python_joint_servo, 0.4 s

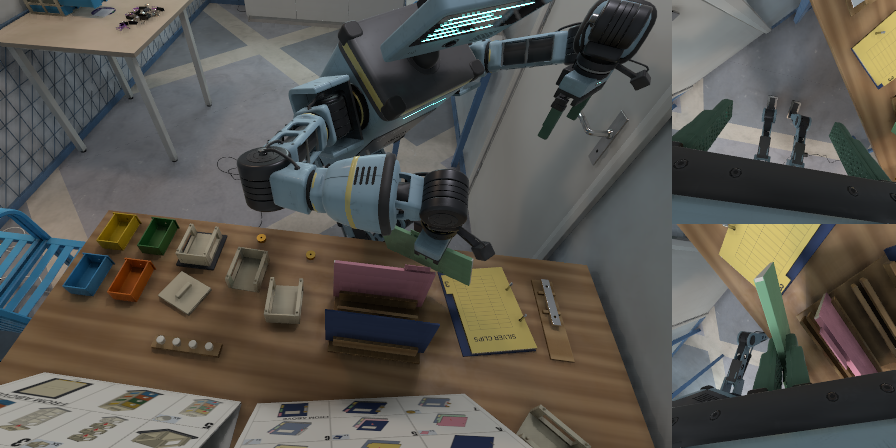R joints 149 59 -102 98 -60 90 22, 502 -294 992, -4 31 -95, 30 -90 -31, 7. L joints 146 22 -73 87 -68 115 -107, 476 99 1115, 0 0 -100, 0 -100 0, 110. Torso joints 319. Base. Camera 696 -721 1583, -49 40 -78, 62 79 2
right.servo_j([2.607, 1.035, -1.775, 1.709, -1.040, 1.566, 0.377])
right.gripper.move(0.007)
left.servo_j([2.540, 0.391, -1.275, 1.525, -1.190, 2.010, -1.866])
left.gripper.move(0.110)
torso.move(0.319)
base.move(0.000, 0.000, 0.000)

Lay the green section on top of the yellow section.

right.servo_j([2.561, 0.992, -1.798, 1.588, -0.956, 1.379, 0.503])
right.gripper.move(0.000)
left.servo_j([2.543, 0.390, -1.274, 1.523, -1.188, 2.012, -1.866])
torso.move(0.317)
